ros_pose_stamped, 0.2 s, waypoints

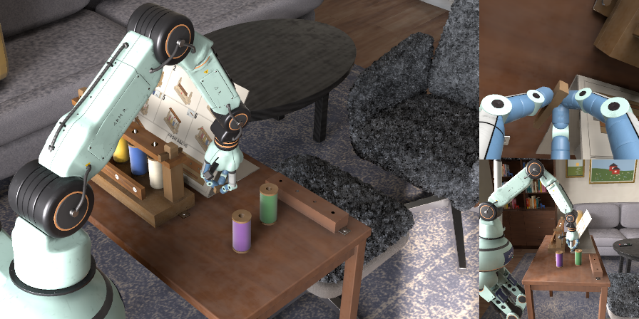R 486 116 53, 3 21 -98, 12 97 21, 7, tips 0 -15 146, 8 6 144, -7 6 144. Base. Camera -518 -1058 1229, 55 60 -58, 74 -68 0
pose: {position: {x: 0.4860, y: 0.1158, z: 0.0535}, orientation: {x: 0.061, y: 0.993, z: 0.104, w: 0.008}}
gripper: {position: 0.0072}
thumb: {thumb_x: 0.0000, thumb_y: -0.0154, thumb_z: 0.1462}
index: {index_x: 0.0082, index_y: 0.0060, index_z: 0.1443}
middle: {middle_x: -0.0069, middle_y: 0.0060, middle_z: 0.1445}
base: {forward: 0.0000, left: 0.0000, turn_left: 0.000}

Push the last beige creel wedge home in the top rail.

pose: {position: {x: 0.4855, y: 0.1108, z: 0.0965}, orientation: {x: 0.056, y: 0.993, z: 0.104, w: 0.008}}
gripper: {position: 0.0000}
thumb: {thumb_x: 0.0000, thumb_y: -0.0084, thumb_z: 0.1424}
index: {index_x: 0.0112, index_y: 0.0020, index_z: 0.1443}
middle: {middle_x: -0.0099, middle_y: 0.0010, middle_z: 0.1445}
base: {forward: -0.0001, left: -0.0001, turn_left: 0.000}
